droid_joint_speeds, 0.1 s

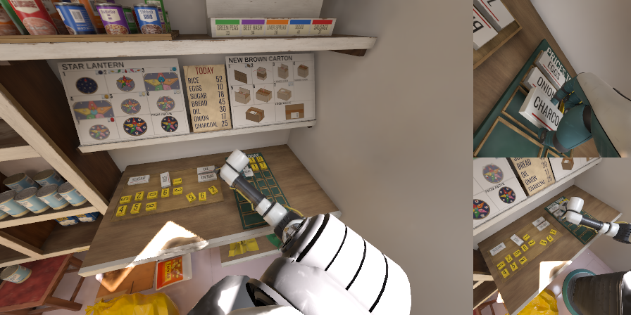R joints 9 31 96 -4 -81 28, 444 -502 61, -16 -28 -95, 84 -54 2, 25, tips 15 19 124, 15 73 125, 6 45 63, -10 43 56, -22 42 51. Torso joints 448. Base. Head -45 40. Camera 51 -65 660, 54 -54 -65, -71 -71 0

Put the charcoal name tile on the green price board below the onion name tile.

[0.02, -0.09, -0.17, -0.09, 0.15, -0.01, 0.90, 0.000, 0.000, 0.000, 0.000, 0.000, 0.000, 0.000, 0.000, 0.000, 0.000, 0.000, 0.000, 0.000, 0.000, 0.000, 0.000, 0.000, 0.000, 0.00, 0.00, 0.00]
